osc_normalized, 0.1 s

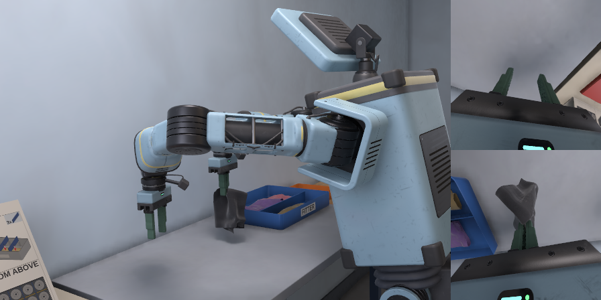R 529 18 169, 0 0 -100, -9 100 0, 3. L 499 369 134, 0 0 -100, -28 96 0, 51. Base. Camera -451 1272 534, 60 -78 -14, -79 -60 -5

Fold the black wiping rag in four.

[0.046, -0.054, 0.022, 0.000, -0.001, -0.028, 0.92, 0.000, 0.000, 0.000, 0.000, 0.000, 0.000, 0.07, 0.000, 0.000, 0.000]
